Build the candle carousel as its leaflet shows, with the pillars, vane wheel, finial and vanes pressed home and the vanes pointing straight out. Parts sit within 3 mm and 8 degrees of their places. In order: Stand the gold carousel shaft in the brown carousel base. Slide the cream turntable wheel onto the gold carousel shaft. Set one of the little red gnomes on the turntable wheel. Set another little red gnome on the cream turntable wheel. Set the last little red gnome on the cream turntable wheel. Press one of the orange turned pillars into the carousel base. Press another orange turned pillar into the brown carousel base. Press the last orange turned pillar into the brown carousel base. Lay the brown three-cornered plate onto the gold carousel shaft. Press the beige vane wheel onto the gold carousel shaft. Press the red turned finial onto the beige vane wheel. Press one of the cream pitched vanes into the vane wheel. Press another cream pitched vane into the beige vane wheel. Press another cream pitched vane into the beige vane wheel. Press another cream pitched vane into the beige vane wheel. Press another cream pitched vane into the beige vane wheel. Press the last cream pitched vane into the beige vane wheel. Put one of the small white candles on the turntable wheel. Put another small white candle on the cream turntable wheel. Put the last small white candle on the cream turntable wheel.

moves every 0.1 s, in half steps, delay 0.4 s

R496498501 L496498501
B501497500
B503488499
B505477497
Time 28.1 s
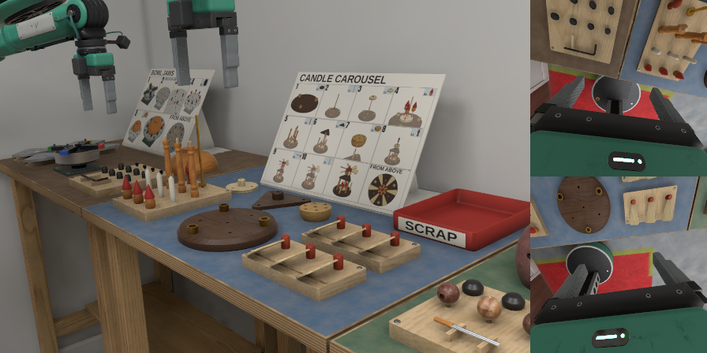C514 R478517466500600500568500426110e445478380 L402537576499600500567501426110e319495616

R505502493 B507466496
B509456495
B511448494
B512443493
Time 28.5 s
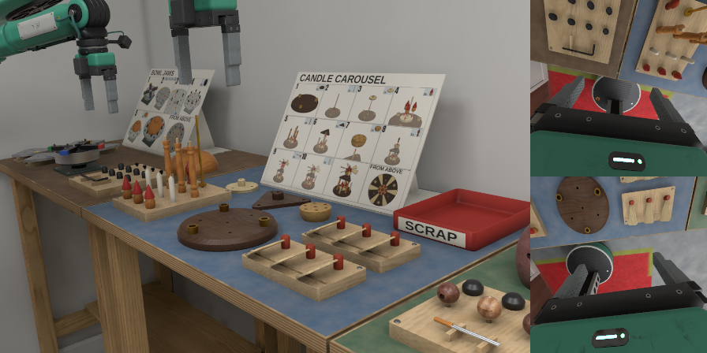C514 R479516465500600499567499426110e447478379 L404537575499600500567500426110e321495615

B513439492
L498498498 B513437492
B513438493
B512441493
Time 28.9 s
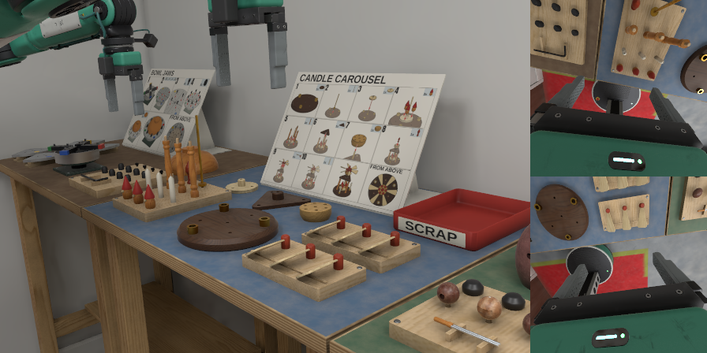C514 R497517449500600500566500425110e461478366 L424537560499600500566501425110e339495604

B511446493
B510453494
B508462496
B506472497
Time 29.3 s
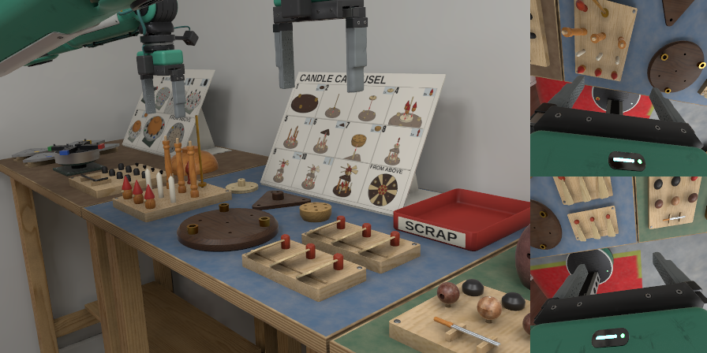C514 R520517427499600500564500424110e481478346 L449537541499600500564501423110e365495587

B504483498
hold
hold
L492476511500496500460 B500500500
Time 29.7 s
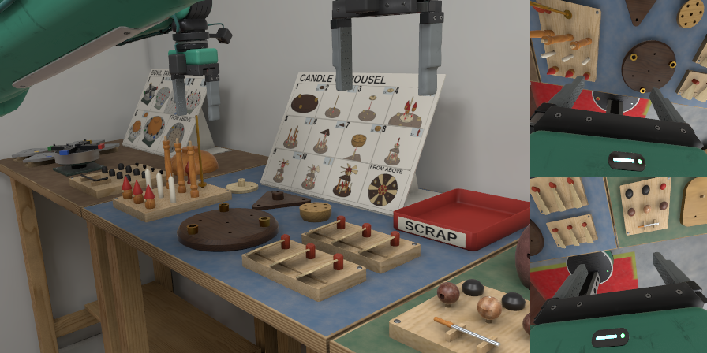C514 R535517412499600500563500423110e496478330 L466537527499600501563501422110e384495573

L492454524500492500460
L487450555500482500460
L476458591500470500500
L466476615500464498500
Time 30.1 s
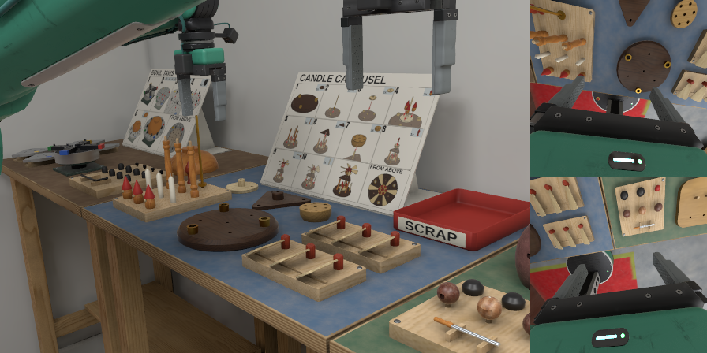C514 R536517411500600500563500422110e499478327 L468537526499600500563501422110e387495570

L465492623500462498500
L468508617500462500460
L472520602502466500460
L477532581502474500471
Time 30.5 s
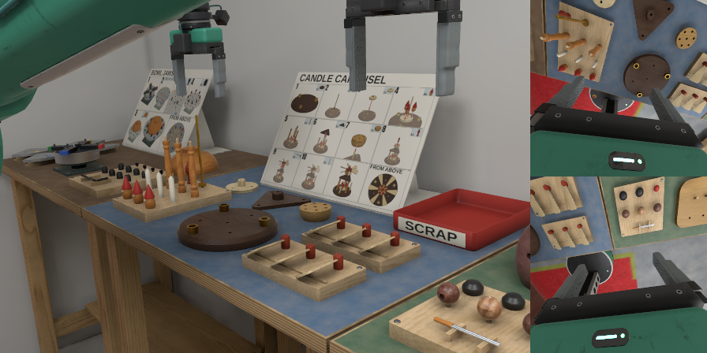C514 R537517410499600500563500422110e499478326 L465527541499600500576501434107e381491573

L482540562500480500500
L490540536500488500500
L494532515502494500500e494506501
L496518503e498502500
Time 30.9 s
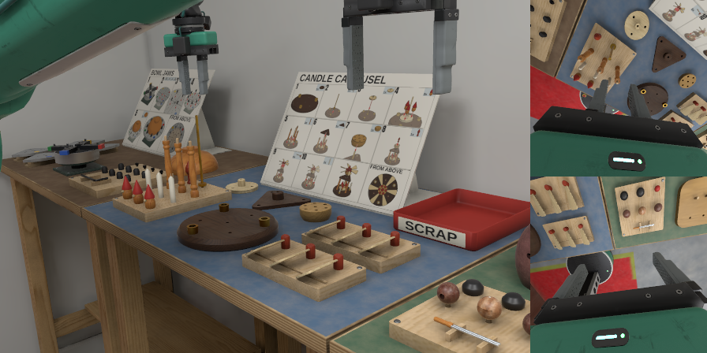C514 R537517411500600500563500422110e499478327 L460530565499600500590500457027e370493577

hold
hold
hold
hold
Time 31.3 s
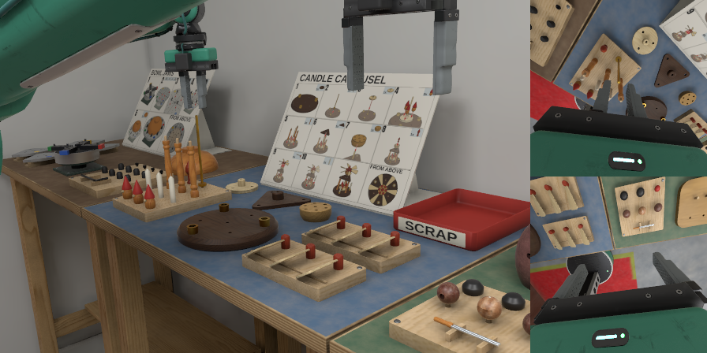C514 R537517411500600500563500422110e499479327 L458538572499600500594501465026e366496578

hold
hold
L496498499
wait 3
L496512501
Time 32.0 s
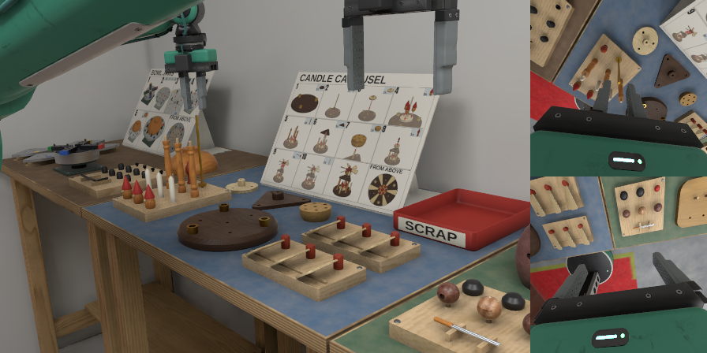C514 R537517411500600500563500422110e499478327 L458538572499600500593501465026e366496578

L496528503
L496538503
L498538500
L498532498
L498522498
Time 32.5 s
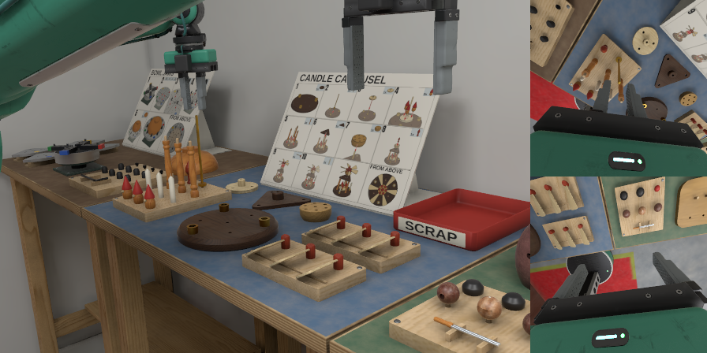C514 R537517410500600500563500422110e499478327 L458539572499600500593501465026e366497578

L498512498
hold
hold
hold
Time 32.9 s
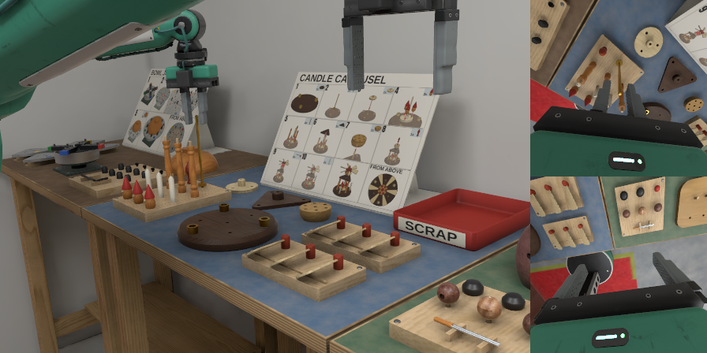C514 R537517411500600500563500422110e499478327 L458547572499600500593501465026e365501579

L498498500500500500474
L500498500
hold
hold
L498498498
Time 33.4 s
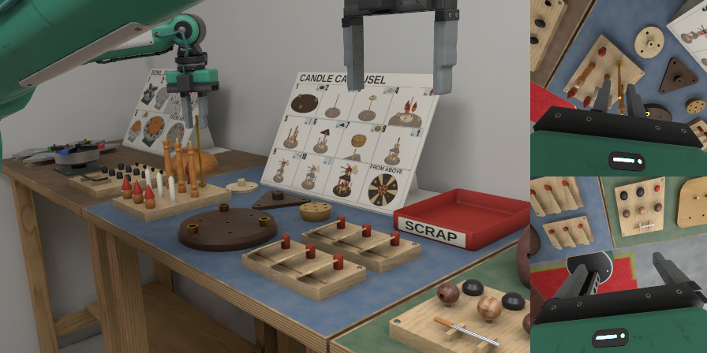C514 R537517411500600500563500422110e499478327 L458549572499600500593501464026e365502579

hold
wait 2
L496474501
L498446498
L512432488
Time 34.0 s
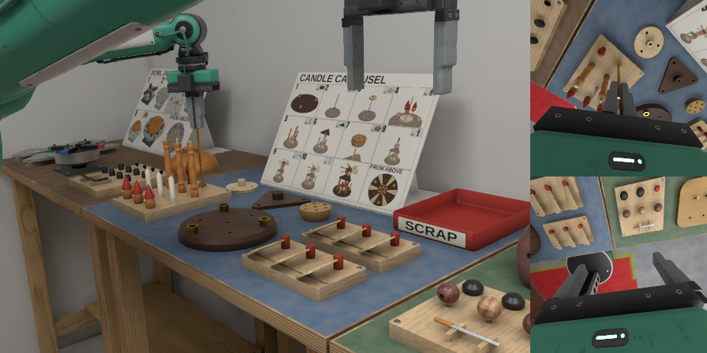C514 R537517411500600500563500422110e499478327 L459549572499600500593501465005e366501579

L532430472
L554442449
L571454426
L572468407
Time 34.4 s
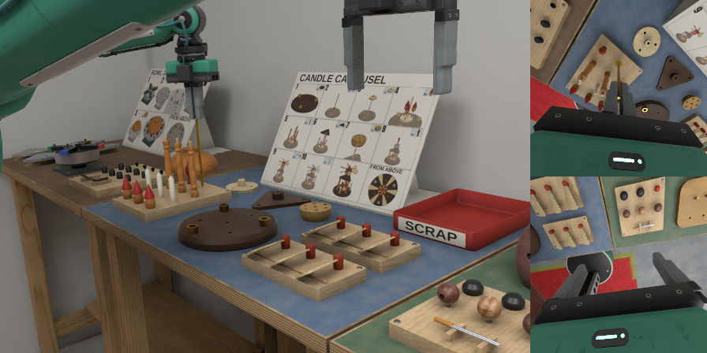C514 R537517411500600500563500422110e499478327 L459542572499600500594501465005e366499578

L562480397e577480465
L549492391
L536498387
L523506383
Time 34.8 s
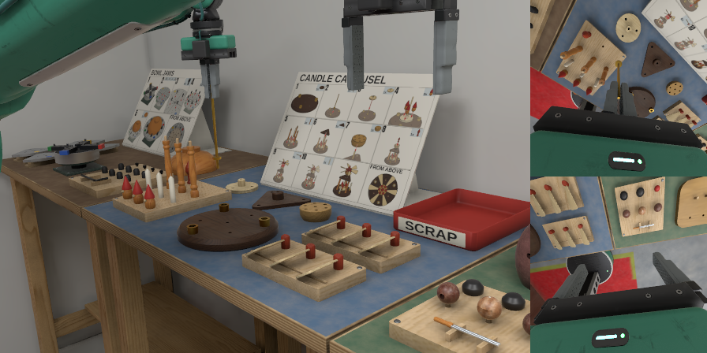C514 R537517411500600500563500422110e499478327 L472530559499600500594501465005e379493574

L511514381
L498520387
L487526399
L481530420
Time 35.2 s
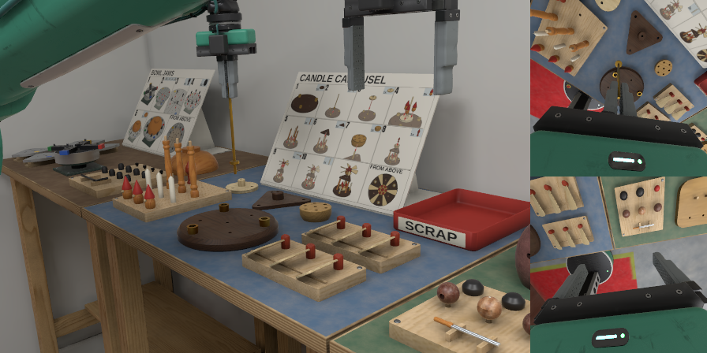C514 R537517410500600500563500422110e499478327 L482529534499600501594501465005e394490566

L480534440
L486534464
L491528483
L495516495
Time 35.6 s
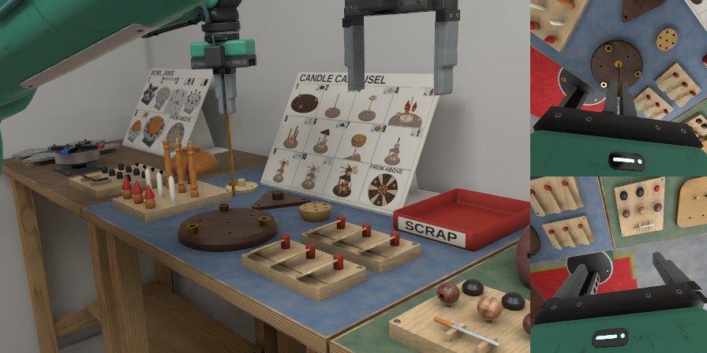C514 R537517410500600500563500422110e499478327 L481535510499600501593501465005e402491561

hold
hold
hold
hold
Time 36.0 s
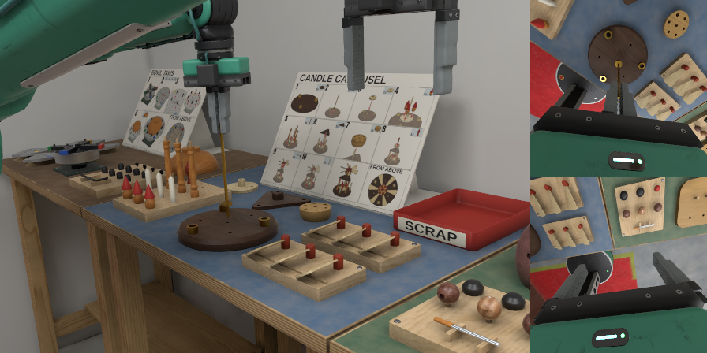C514 R537517410500600500563500422110e499478327 L478542503499600500593501465005e405495559

L496498501
L496502501
L494504501
L494506501
L496508501
L498510500
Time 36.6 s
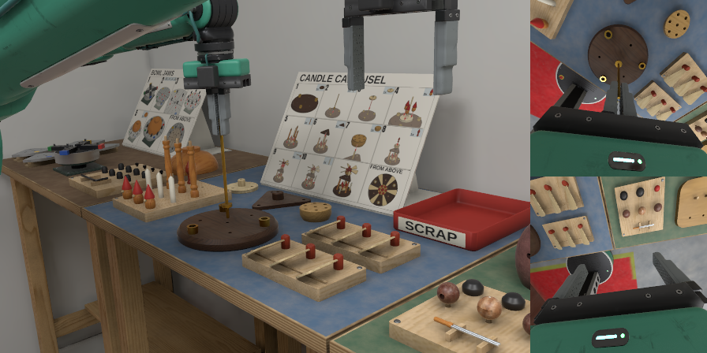C514 R537517410500600500563500422110e499478327 L478542503499600500593501465005e405495559

L498510500
L498510498
L496510499
L496508501498500500500
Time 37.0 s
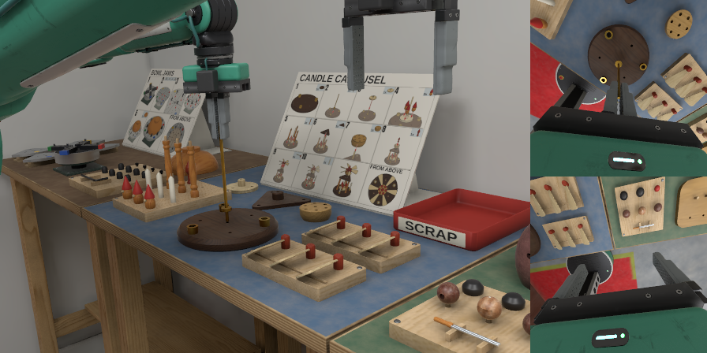C514 R537517410500600500563500422110e499478327 L478544503499600500594501465005e404496560

L498508500
L498510498
L496508499
L496504499
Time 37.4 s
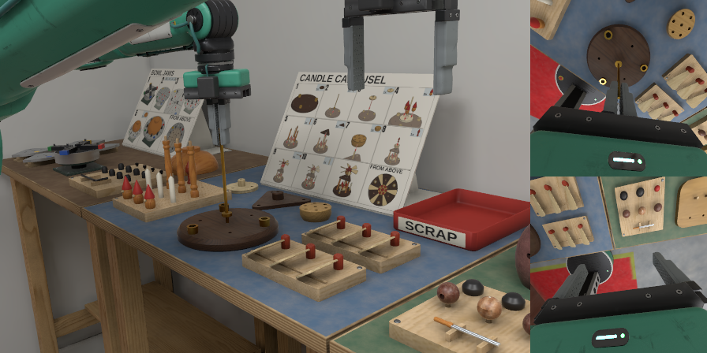C514 R537517410500600500563500422110e499478327 L478547503499600500593501465005e404498560

hold
hold
L498500500500500500521
hold
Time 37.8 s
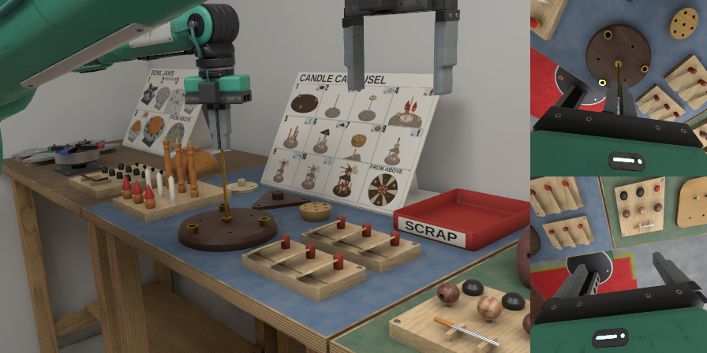C514 R537517410500600500563500422110e499478327 L478549503499600500594501465005e404499560

hold
hold
hold
hold
hold
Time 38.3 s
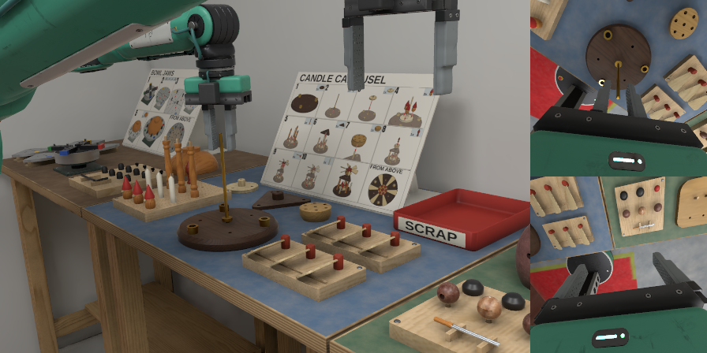C514 R537517410500600500563500422110e499478327 L478549503499600500594501465026e405499560

hold
L497476509502496500514
L500458524506490499500
L507466558515476495500
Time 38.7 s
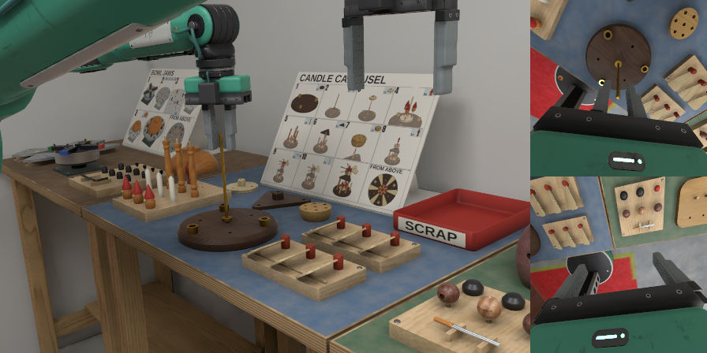C514 R537517410500600500563500422110e499478327 L478549503499600500594501465026e405499560

L515490593525460494500
L517516617532450497500
L516534625534448498500
L512546626535448502500
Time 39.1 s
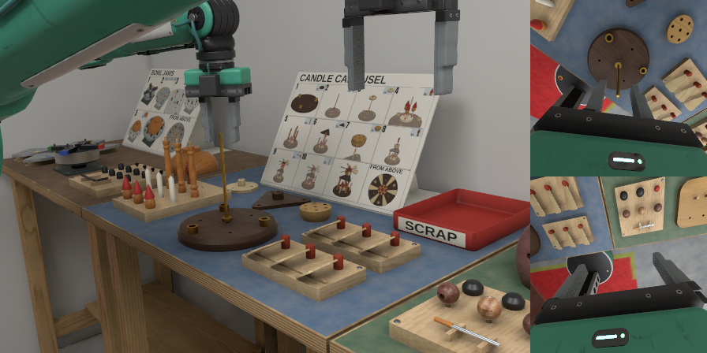C514 R537517410500600500563500422110e499478327 L479544505499600502595501468040e404496560

L510552624533448505500
L507556618534450507500
L504560613532452509500
L499564608526456512500
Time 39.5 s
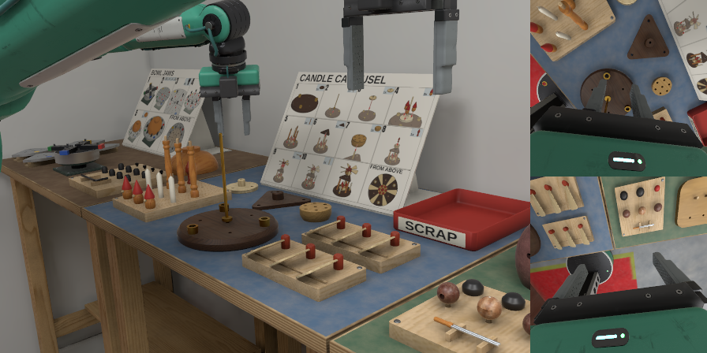C514 R537517411500600500563500422110e499478327 L483547529498597524600502502040e402493561

L496562598522462513500
L491556579518470511500
L488548561513478508500
L487540543509488503500
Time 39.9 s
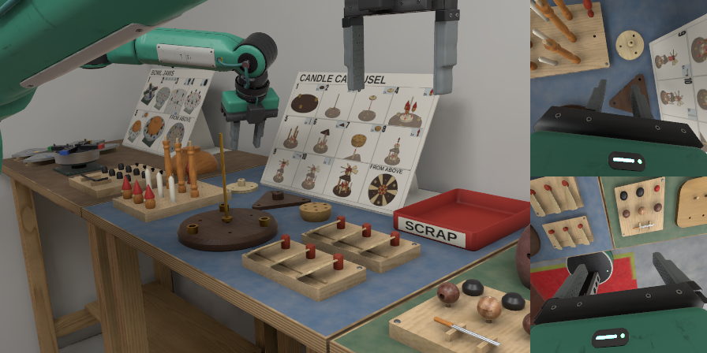C514 R537517410500600500563500422110e499478327 L486559555480588543591501540040e408498557

L486530527504496501500
L490516512
hold
hold
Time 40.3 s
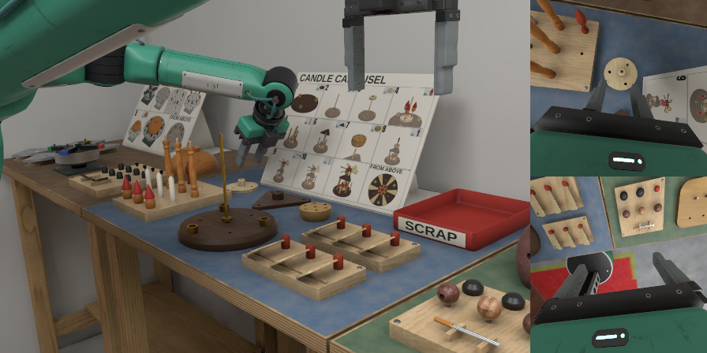C514 R537517411500600500563500422110e499478327 L486572573462580547579502562040e415506550

hold
L491512506
L486524512500498500500
L483530517
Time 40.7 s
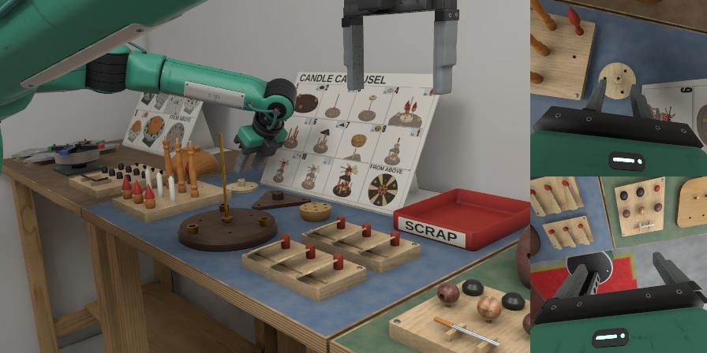C514 R537517410500600500563500422110e499478327 L485576577460578548578501563040e415509550

L481528517
L482524515
L486518512
L491508506
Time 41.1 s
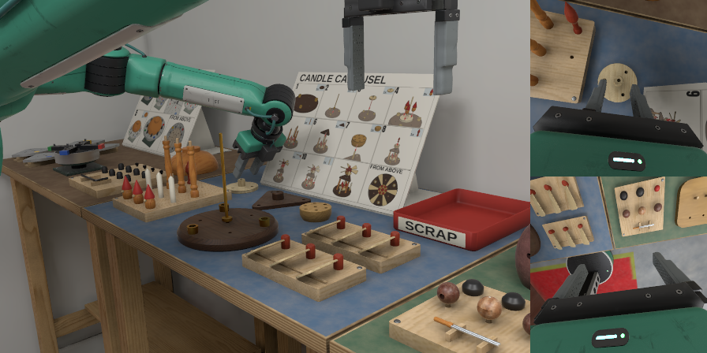C514 R537517410500600500563500422110e499478327 L483580578460578547577501564040e415511551

hold
L498498500
L498498500
L498498500500500500460
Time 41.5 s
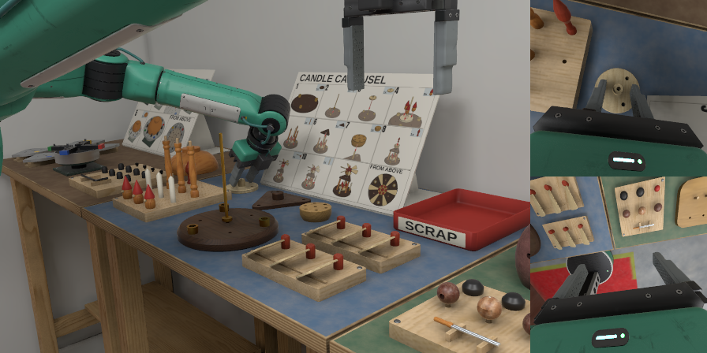C514 R537517410500600500563500422110e499478327 L480585582460578547577501564040e413513552

hold
hold
hold
L496498499
hold
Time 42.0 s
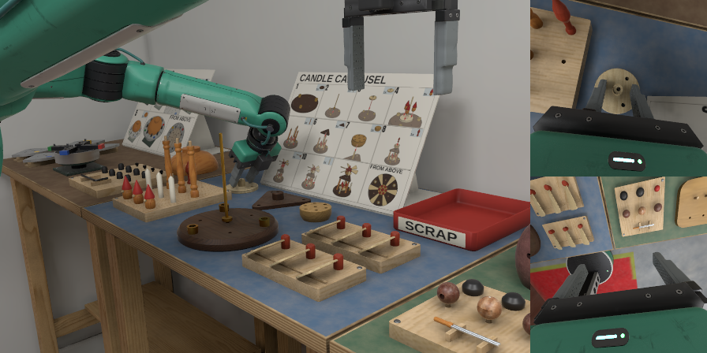C514 R537517410500600500563500422110e499478327 L481585582460578547577501564032e413514552

hold
hold
L498474500
L497446496500504500500
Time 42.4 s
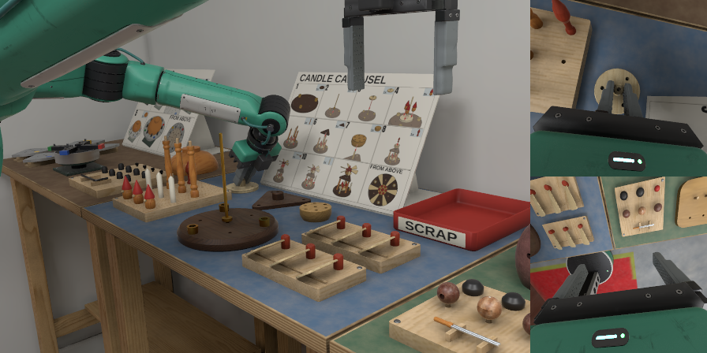C514 R537517410500600500563500422110e499478327 L481585582460578547577501564017e413514552

L493418485500514500500
L491402469500524500500
L490396451500538500500
L490402437500550500500
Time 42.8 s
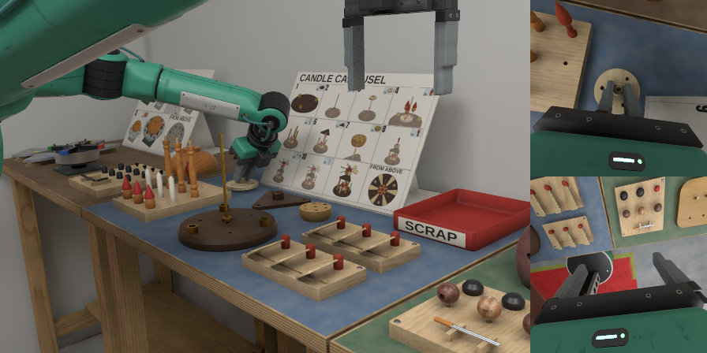C514 R537517411500600500563500422110e499478327 L481582582460578548577501563017e413513552

L488410425498560500500
L488418415498568500500
L488428405500574500500
L491434398500578500500
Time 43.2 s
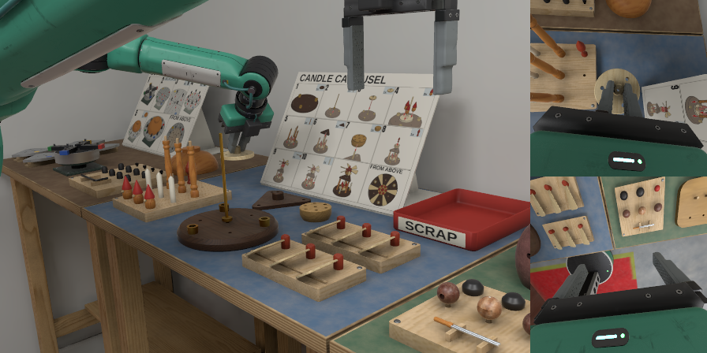C514 R537517410500600500563500422110e499478327 L479561573473578556590500543017e406498559

L493440394498580502500
L492446388498584500500
L493454382500588500500
L494460379500588500500e471478507
